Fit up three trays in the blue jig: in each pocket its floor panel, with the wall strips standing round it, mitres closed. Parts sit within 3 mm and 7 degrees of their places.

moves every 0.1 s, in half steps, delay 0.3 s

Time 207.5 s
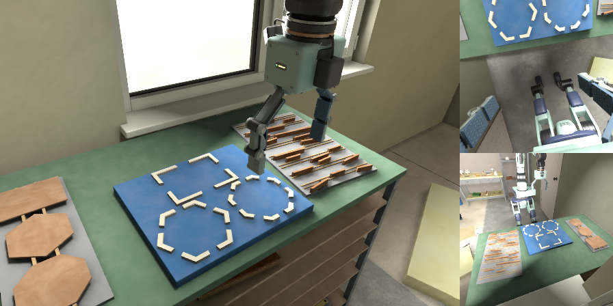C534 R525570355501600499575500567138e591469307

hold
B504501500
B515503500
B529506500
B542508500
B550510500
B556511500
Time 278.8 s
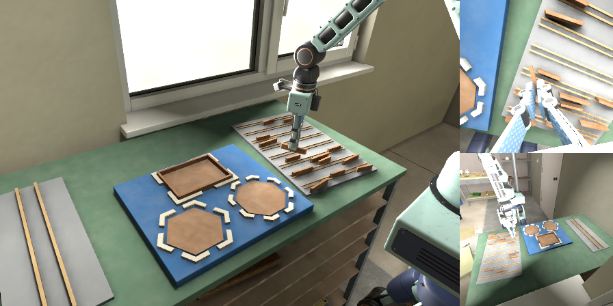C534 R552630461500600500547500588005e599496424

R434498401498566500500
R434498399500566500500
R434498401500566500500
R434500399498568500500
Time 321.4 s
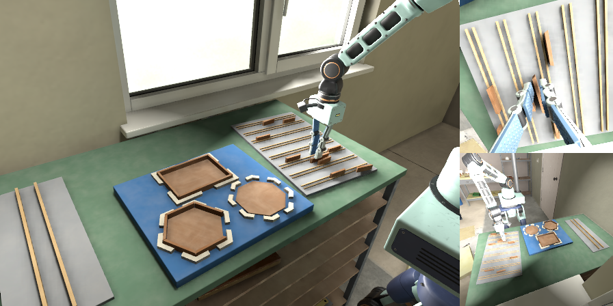C534 R574642470500600500448500585014e621506434

hold
hold
hold
hold
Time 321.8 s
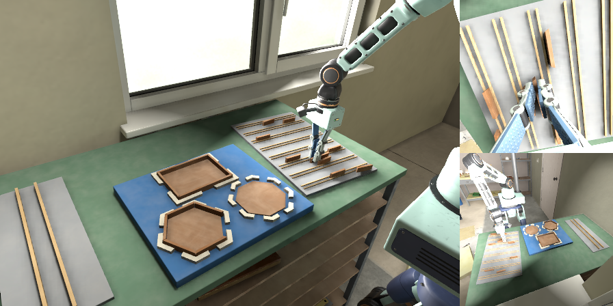C534 R574644470500600501448500585006e620507435

R500490500
R500480498
R497464496
R495452495500504500500
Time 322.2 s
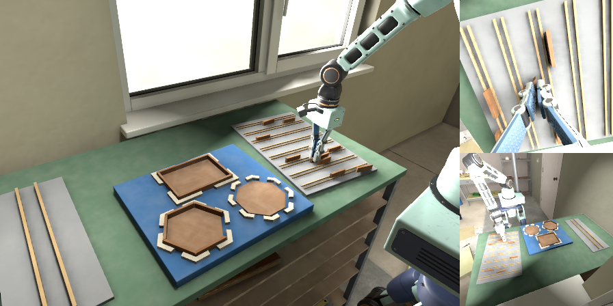C534 R574644470500600500448500585005e620507435

R480452479500518498500e495468476
R459462459498530498500e475468474
R437476439498546500500e446466472
R422488423500560500500e427468471
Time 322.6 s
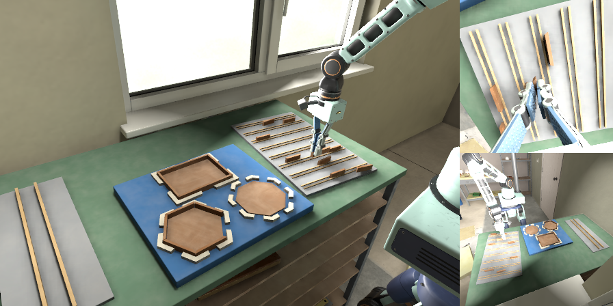C534 R574637469500600501449499586005e621502431

R412494413500566500500e414472468
R411496411498568500500
R413496411498568500500
R411494411498568500500
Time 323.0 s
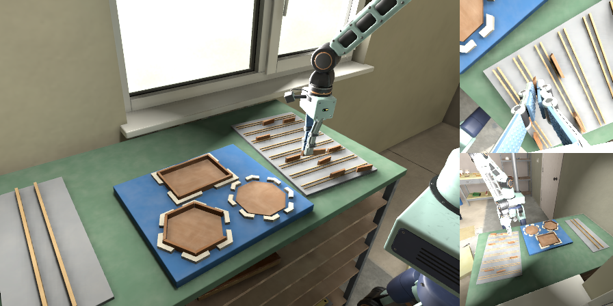C534 R564631459500600500475500597005e610495425

R411496411498570500500
R412498413500568502500
R411500411500568502500
R411502411500568500500e429506451
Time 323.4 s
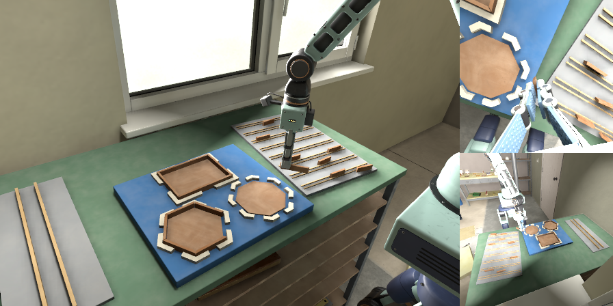C534 R544630438501600500526500597005e591490416

R411508411498570500500
R414514413498568502500
R419516418500562502500
R427514427500556502500
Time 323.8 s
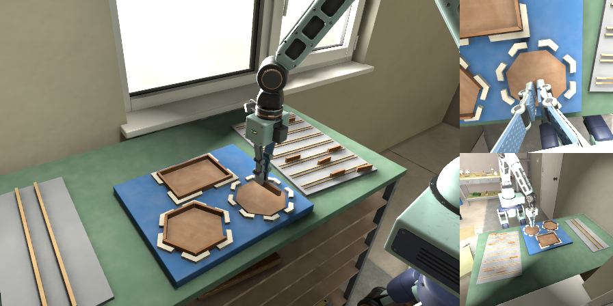C534 R522630416501600500575499566005e573490404

R449512449500542500500
R467508468498526502500
R485504485498512502500
hold
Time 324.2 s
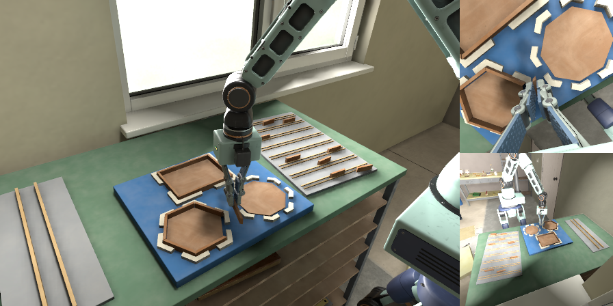C534 R505633398501600499597499524005e558494392

hold
hold
R502496500500492500500
R502494498500482500500
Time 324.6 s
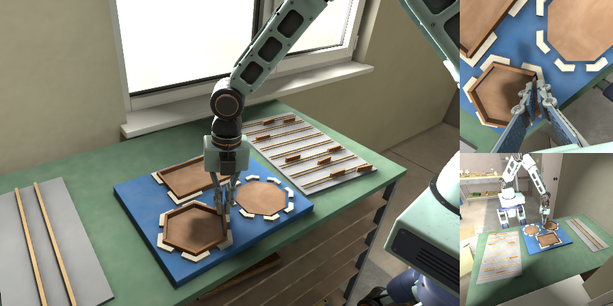C534 R500634393500600499599500511005e555496389

R501492496500464500500
R500492492500444500500
R500496490502426500500
R502498489502414500500e507506527
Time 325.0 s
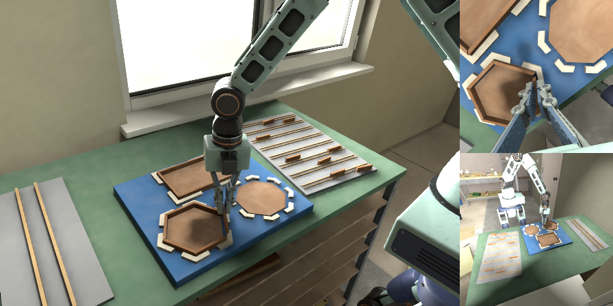C534 R500633393500600499598500518005e555495389

R502500487500412498500
R502500487500410498500
R502500487500408500500
R502498487500410500500
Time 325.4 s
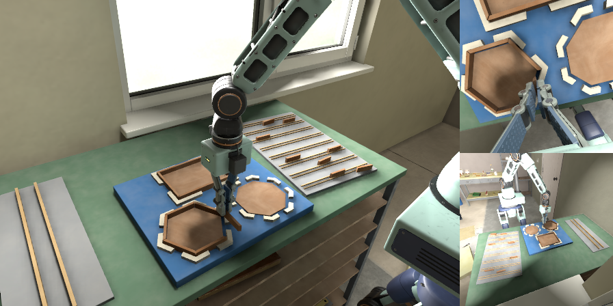C534 R501632391500600500575500566005e557495393

R502498487500410500500
R502500487500408500500
R502502487500408500500
R502502487500410500500e507514527
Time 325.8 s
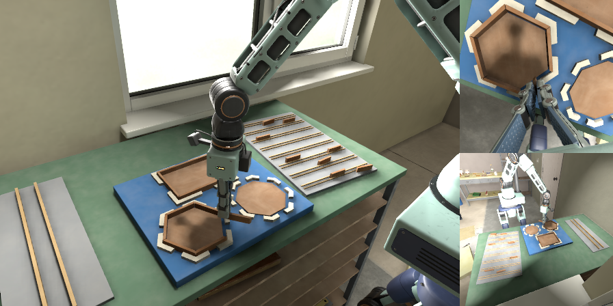C534 R501632389501600500525500597005e559497398

R502502487500408500500e508516529
R502502487500408500500e505518527
R502504487500410500500e503518528
R502506487500410502500e503520526
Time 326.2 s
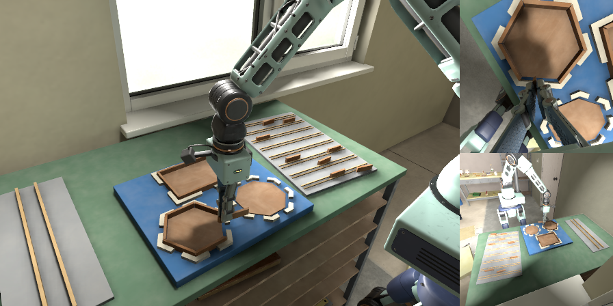C534 R501632386500600501456500590005e560500404

R502508489500416502500e503520524
R502506489500426500500e502520520
R500504492500446500500e501514514
R499504494500466500500e500510510
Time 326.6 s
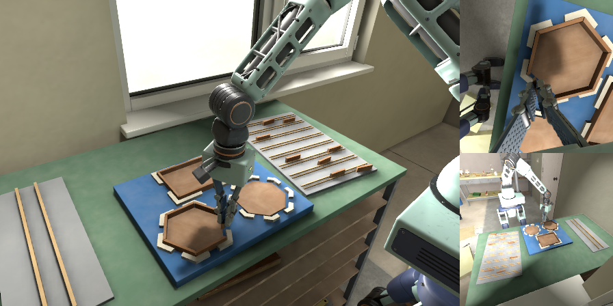C534 R501633384500600501409499541005e561504410

R500502498500484500500
hold
hold
R502504500
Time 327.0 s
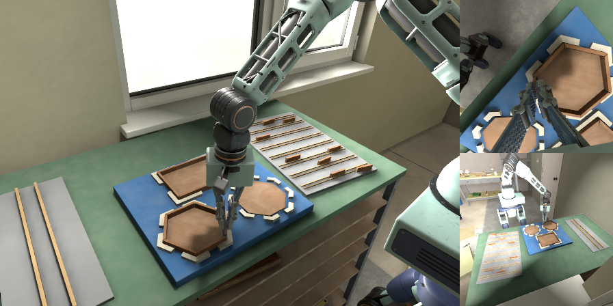C534 R502634382499600500400499493005e561507413

R502508500498500498500
R500514500
R498518500500500498500
R496518499
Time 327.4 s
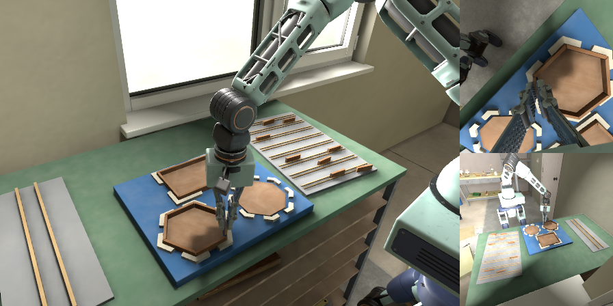C534 R502634382499600500401499489005e561507413

R496522499
R498522498
R500522498
R502524498
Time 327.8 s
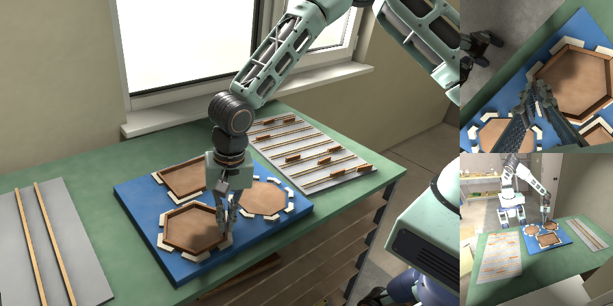C534 R502636382501600499401500488005e560509414

R502526498
R500528498
hold
R499524496
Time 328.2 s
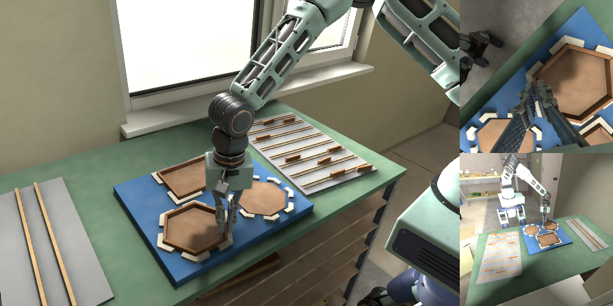C534 R502637382500600499401500488006e560510414

hold
hold
R499516496
R499508496
